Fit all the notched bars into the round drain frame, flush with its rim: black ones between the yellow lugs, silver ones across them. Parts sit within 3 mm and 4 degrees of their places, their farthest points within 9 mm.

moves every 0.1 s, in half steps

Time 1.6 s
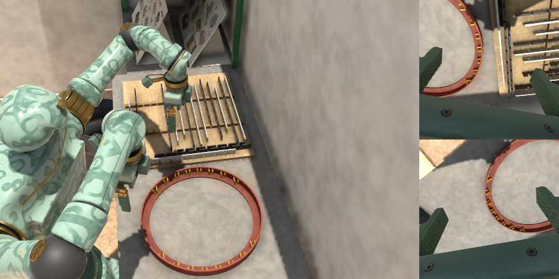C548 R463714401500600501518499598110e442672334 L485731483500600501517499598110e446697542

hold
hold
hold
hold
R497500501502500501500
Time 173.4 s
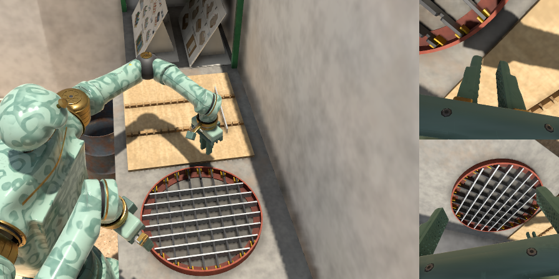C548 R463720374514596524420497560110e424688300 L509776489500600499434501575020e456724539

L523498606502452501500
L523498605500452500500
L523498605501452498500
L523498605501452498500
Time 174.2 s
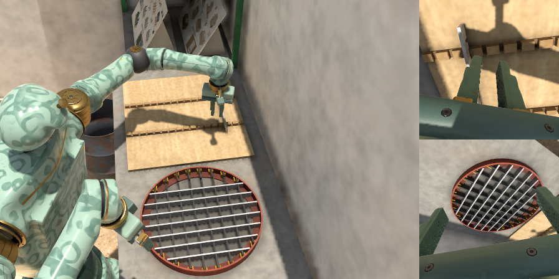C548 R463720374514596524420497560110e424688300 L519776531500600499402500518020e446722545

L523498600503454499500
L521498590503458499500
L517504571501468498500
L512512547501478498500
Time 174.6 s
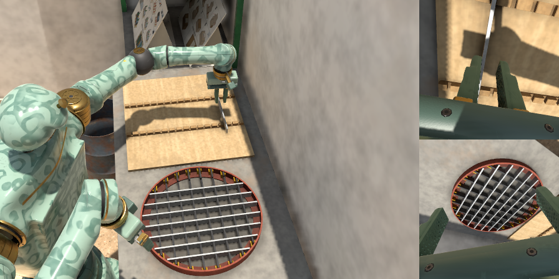C548 R463720374514596524420497560110e424688300 L523776551500600499401500487020e450723543

L507520523
L503524508502496501500
L502520501
L500510500
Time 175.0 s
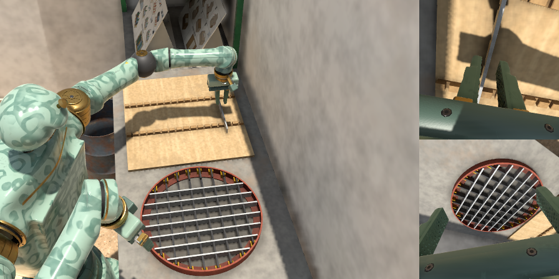C548 R463720374514596524420497560110e424688300 L524781554500600500402500482020e452724542

hold
hold
L498504499
L498512499501502498500
L500518500
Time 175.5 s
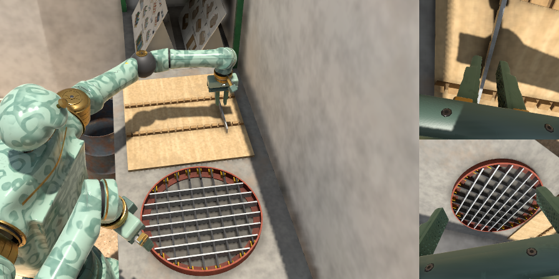C548 R463720374514596524420497560110e424688300 L524782554500600500402500483020e451725542

L500522500
L500526500
L500526500
L498520499
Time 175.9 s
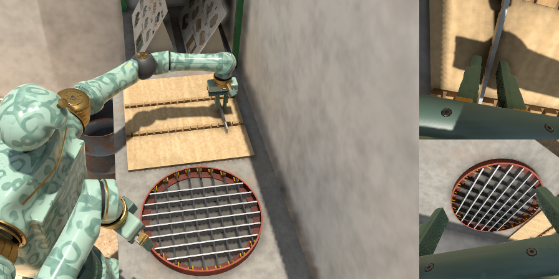C548 R463720374514596524420497560110e424688300 L524788554501600500401501483020e452727542

L498514499
hold
L500502500
hold
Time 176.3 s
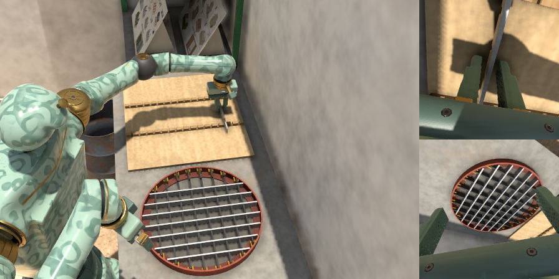C548 R463720374514596524420497560110e424688300 L524790554501600500401501483020e451727542

L498500499500500500480
hold
hold
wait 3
L499486502
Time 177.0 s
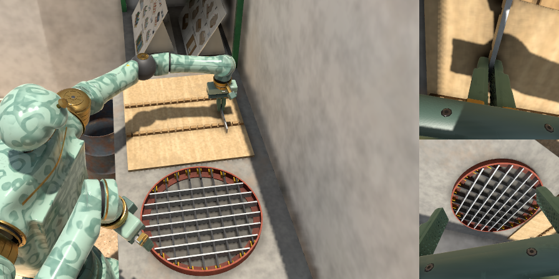C548 R463720374514596524420497560110e424688300 L524790554501600500401501483004e451727542

L499470502
L498452499
L497442497
L496444489
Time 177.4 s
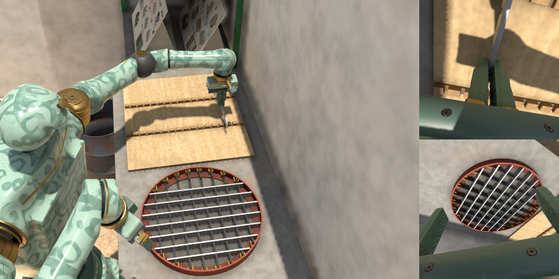C548 R463720374514596524420497560110e424688300 L524781554501600500401501483005e451725543

L495452482500502500500
L491462470500512500500
L487474459500526500500
L480486432499540502500
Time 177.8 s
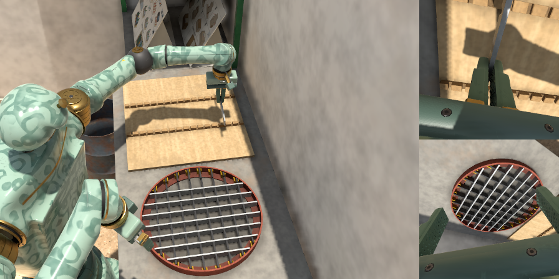C548 R463720374514596524420497560110e424688300 L522774548501600501400501492005e448722544

L473494407499550502500
L471498393499554502500
L469498388497556501500
L468498390497556501500
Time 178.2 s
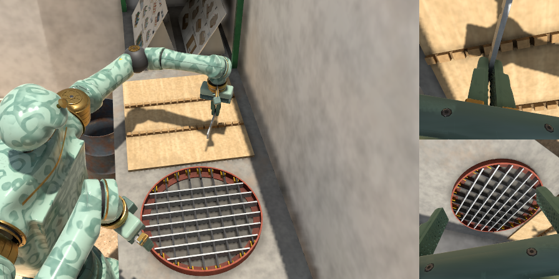C548 R463720374514596524420497560110e424688300 L517773527501600500404501529005e445723546

L467500387499556502500
L469500388499556502500
L469498388499556502500
L469498388497556501500
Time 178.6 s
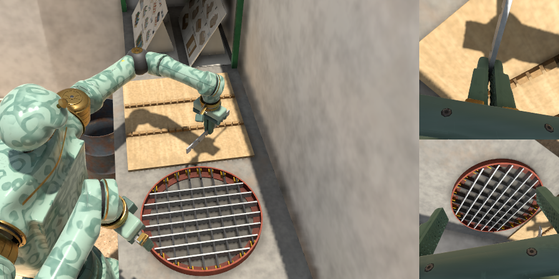C548 R463720374514596524420497560110e424688300 L510773504500600500424500565005e449724544

L469498388498556499500
L469498388500556500500
L470498390500556500500
L472500396499554502500
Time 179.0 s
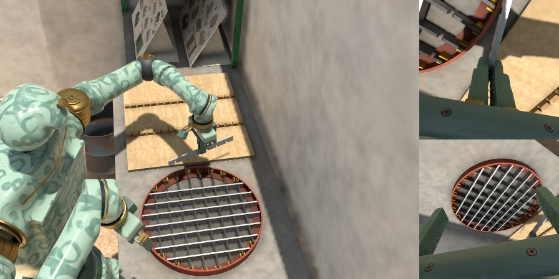C548 R463720374514596524420497560110e424688300 L504773481501600500456500590005e457725537

L474504405499550502500
L482510433500536500500
L488518462498522499500
L494530480
